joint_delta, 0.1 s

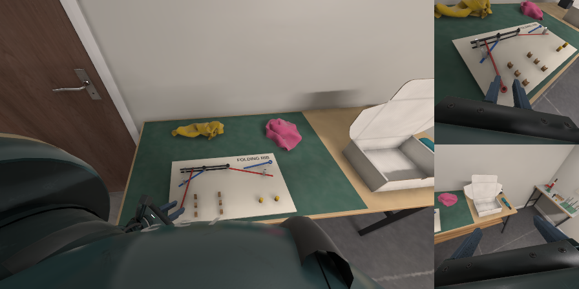R joints 153 11 71 112 84 101 -149, 214 -577 568, 87 -11 -48, 12 -89 43, 110. L joints -27 68 -50 125 -61 -43 -75, 256 249 53, 79 -21 -58, -26 -97 0, 27. Torso joints 487. Base. Head 24 48. Camera 101 32 633, 61 27 -75, 41 -91 0

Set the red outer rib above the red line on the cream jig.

L502496499494498505501500
